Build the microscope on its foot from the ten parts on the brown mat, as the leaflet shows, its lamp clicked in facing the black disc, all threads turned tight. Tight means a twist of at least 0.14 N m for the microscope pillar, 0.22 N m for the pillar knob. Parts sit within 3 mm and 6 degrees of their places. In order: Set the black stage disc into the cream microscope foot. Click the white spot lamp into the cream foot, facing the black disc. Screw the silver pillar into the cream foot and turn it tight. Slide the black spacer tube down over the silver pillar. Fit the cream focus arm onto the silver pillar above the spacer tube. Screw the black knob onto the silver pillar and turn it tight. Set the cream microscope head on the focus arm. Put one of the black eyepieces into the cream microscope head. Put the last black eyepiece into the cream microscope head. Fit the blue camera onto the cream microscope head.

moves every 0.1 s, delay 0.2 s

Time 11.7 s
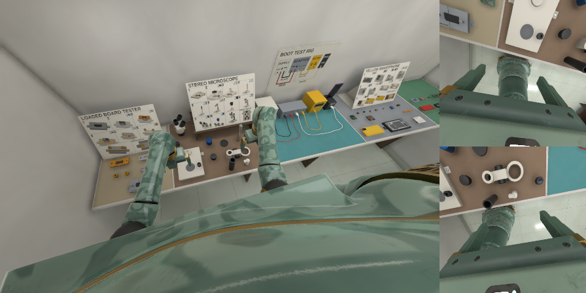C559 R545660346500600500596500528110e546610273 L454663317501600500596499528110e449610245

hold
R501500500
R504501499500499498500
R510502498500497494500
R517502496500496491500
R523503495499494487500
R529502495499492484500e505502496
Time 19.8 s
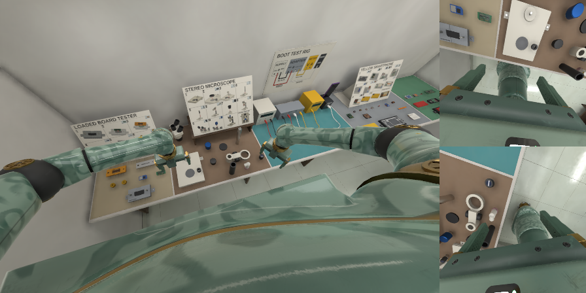C559 R570674335500600500573500432110e613575296 L454663317500600500596500528110e406576272

B528508481
B526508482
B524507483
B521506485
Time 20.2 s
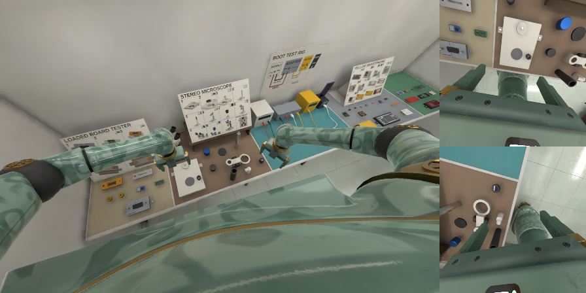C559 R570674335500600500573500432110e613575296 L455663317501600500596499528110e407576272

B518505487
B514504491
B510503494
B505502497
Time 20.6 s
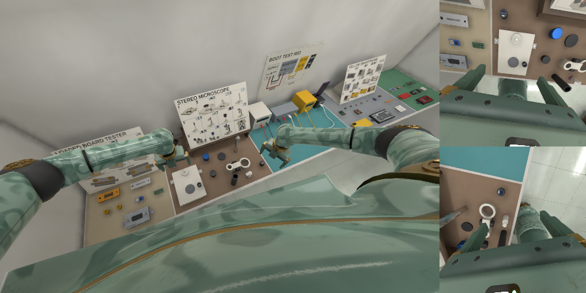C559 R570674335500600500573500432110e613575295 L455663317501600500596499528110e407576272

hold
hold
hold
hold
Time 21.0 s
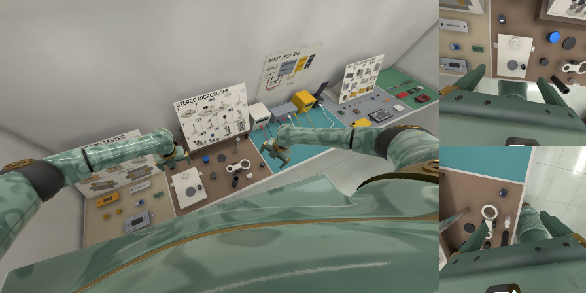C559 R570674335500600500573500432110e613575295 L455663317501600500596499528110e407576272

hold
hold
hold
hold
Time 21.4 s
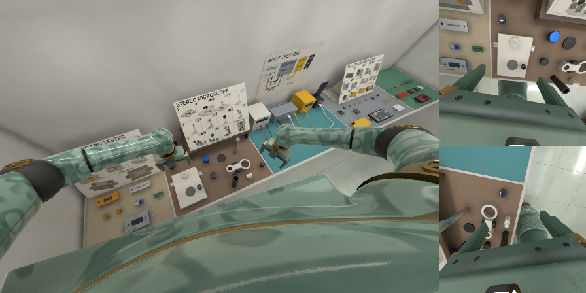C559 R570674335500600500573500432110e613575296 L455663317501600500596499528110e407576272

hold
R500499500 L500499500
Re502502500 Le498502501
Re503503500 Le497504501
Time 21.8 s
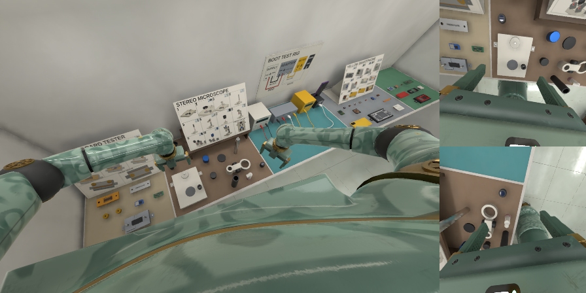C559 R570674335500600500573500432110e613575296 L454663317501600500596499528110e407576272

Re504504500 Le496504501
Re504503500 Le496504501
Re504504500 Le496505501
Re505505500 Le495505502
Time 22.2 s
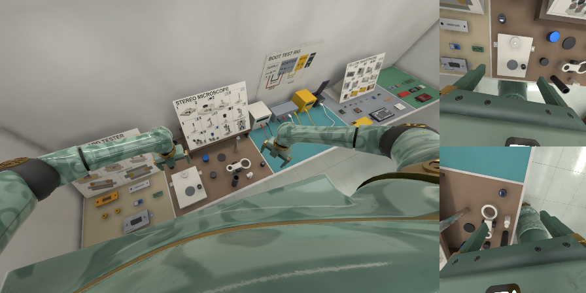C559 R570671335500600500573500432110e614573295 L455659317500600500596499528110e405574272

R500499500e505506500 L500499499e495506502
Re505507500 Le495506502
Re506507500 Le495507502
Re506507500 Le494508502
